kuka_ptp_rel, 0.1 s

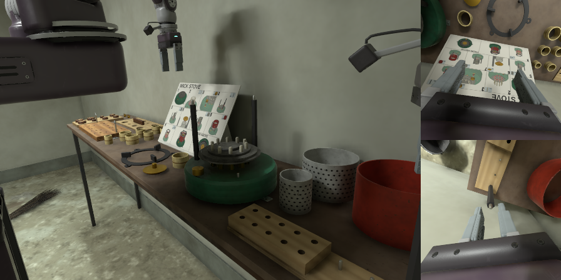R joints 52 38 39 64 0 39 7, 341 -551 214, 0 1 -100, 87 50 0, 29. L joints 15 41 -8 105 0 43 -15, 477 295 338, 0 0 -100, 0 100 0, 94. Torso joints 878. Base. Camera -36 -625 352, 57 77 -28, 80 -60 -6

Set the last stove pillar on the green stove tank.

R: PTP_REL {A1 0.00, A2 2.32, A3 0.15, A4 -1.20, A5 -0.01, A6 -1.27, A7 0.01}
